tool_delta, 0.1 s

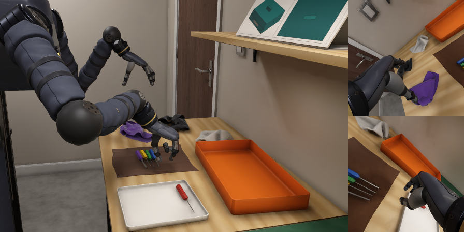R -18 444 1021, 0 100 0, 97 0 25, 12, tips 15 28 124, 16 66 126, 7 43 74, -10 40 66, -21 39 60. L -146 280 1425, 0 100 0, -98 0 -20, 96, tips 15 12 123, 21 -106 124, 4 -106 125, -13 -107 122, -28 -104 102. Base. Camera 520, 1 28 96, 100 -2 0

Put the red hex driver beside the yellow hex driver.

R466506500500500499501t500500500i499499500m500500500r500500500l500500500 L500500500 B500500500
